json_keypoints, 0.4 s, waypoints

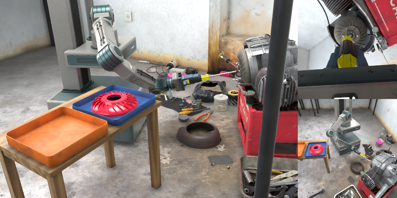R 570 -65 360, 97 13 19, 9 55 -83, 31. Base. Camera 746 -1589 952, -25 87 -42, 97 25 -6
{"arm": {"points": [452.9, -80.4, 337.0, 567.5, -79.0, 380.9, 572.0, -51.0, 338.8]}, "base": [0.0, 0.0, 0.000]}

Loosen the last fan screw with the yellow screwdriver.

{"arm": {"points": [455.0, -79.1, 333.9, 567.4, -58.1, 375.7, 576.3, -69.9, 337.4]}}
